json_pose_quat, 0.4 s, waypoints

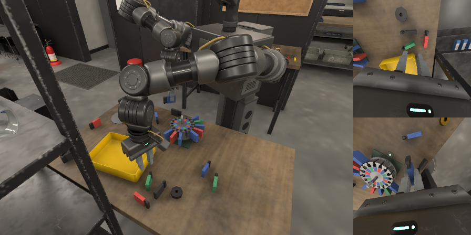R 340 -56 145, 0 0 -100, -31 -95 0, 11. L 637 258 154, 0 -1 -100, 99 16 0, 25. Base. Camera 768 651 641, -43 -67 -60, -83 55 -1
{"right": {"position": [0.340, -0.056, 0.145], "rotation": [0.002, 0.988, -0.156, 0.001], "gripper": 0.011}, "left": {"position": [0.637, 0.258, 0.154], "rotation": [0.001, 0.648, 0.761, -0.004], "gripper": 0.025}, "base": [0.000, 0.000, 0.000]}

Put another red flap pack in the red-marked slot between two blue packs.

{"right": {"position": [0.315, 0.015, 0.119], "rotation": [0.000, 1.000, -0.002, 0.000], "gripper": 0.000}, "left": {"position": [0.685, 0.283, 0.074], "rotation": [0.003, 0.571, 0.821, 0.001]}}
